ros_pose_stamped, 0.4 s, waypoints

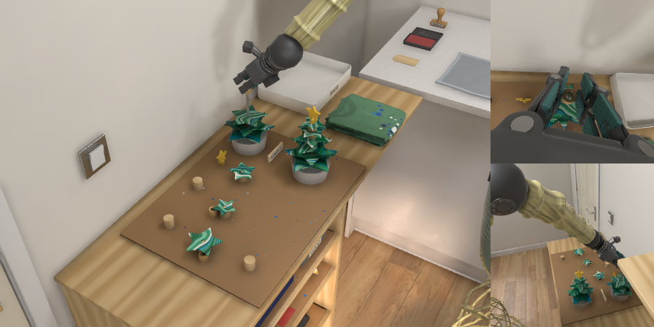R 911 -132 239, 67 -18 -72, -26 -97 1, 22. Camera 98 1034 1151, 44 -62 -65, -83 -56 -3
pose: {position: {x: 0.9113, y: -0.1321, z: 0.2390}, orientation: {x: 0.919, y: -0.119, z: 0.373, w: 0.052}}
gripper: {position: 0.0225}

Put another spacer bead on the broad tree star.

pose: {position: {x: 0.9135, y: -0.1343, z: 0.2155}, orientation: {x: 0.919, y: -0.119, z: 0.373, w: 0.052}}
gripper: {position: 0.0178}
